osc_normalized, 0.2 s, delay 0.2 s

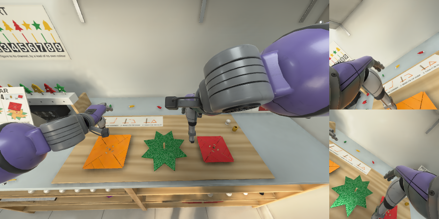R 413 -77 248, 0 0 -100, 100 0 0, 96, tips 15 -12 123, 24 105 124, 6 106 125, -10 40 66. L 511 256 153, 37 8 -93, -92 -10 -38, 96, tips 15 12 123, 24 -105 124, 6 -106 125, -10 -40 66. Base. Head 0 41. Camera 174 0 512, 76 0 -65, 0 -100 0

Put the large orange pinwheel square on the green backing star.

[0.000, 0.000, 0.000, 0.000, 0.000, 0.000, -1.00, 0.000, 0.000, 0.000, 0.000, 0.000, 0.000, 0.000, 0.000, 0.000, 0.000, 0.000, 0.000, -0.013, -0.026, -0.023, -0.004, -0.023, -0.012, -1.00, 0.000, 0.000, 0.000, 0.000, 0.000, 0.000, 0.000, 0.000, 0.000, 0.000, 0.000, 0.000, 0.000, 0.000, 0.000, 0.000, 0.000]
